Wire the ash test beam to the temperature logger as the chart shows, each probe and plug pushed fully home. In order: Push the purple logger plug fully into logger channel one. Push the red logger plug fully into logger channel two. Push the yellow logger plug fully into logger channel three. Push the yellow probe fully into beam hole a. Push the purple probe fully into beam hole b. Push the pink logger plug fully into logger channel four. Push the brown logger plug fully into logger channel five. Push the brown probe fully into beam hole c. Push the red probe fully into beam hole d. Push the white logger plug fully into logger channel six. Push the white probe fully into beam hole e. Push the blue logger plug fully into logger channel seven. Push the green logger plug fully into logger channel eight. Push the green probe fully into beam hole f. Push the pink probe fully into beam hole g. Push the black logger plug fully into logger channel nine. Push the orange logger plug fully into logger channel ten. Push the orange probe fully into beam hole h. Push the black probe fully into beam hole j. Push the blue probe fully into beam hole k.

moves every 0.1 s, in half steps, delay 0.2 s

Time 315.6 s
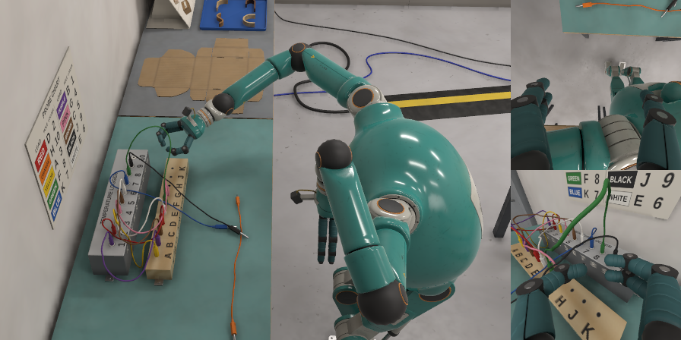C543 R436819618425537446438487577022t500480629i512519631m488519630e541780690 L540773492500600501506499600126t500575645i512426647m488426647e561752430

R604508453562482472500
R599508458561476476500e473456475
R592510461561468478500e463458466
R583512463557462479500
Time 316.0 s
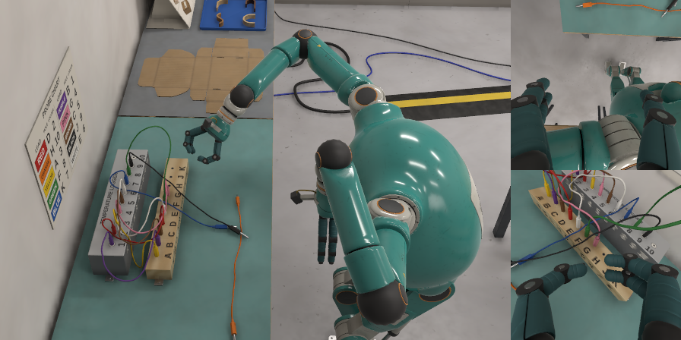C543 R460822608442573463425470559022t500480629i512519631m488519630e540770688 L540773492500600501506499600126t500575645i512426647m488426647e561752430

R576518465551458475500
R565534468546458470500
R552546471541460465500
R541564477535464459500
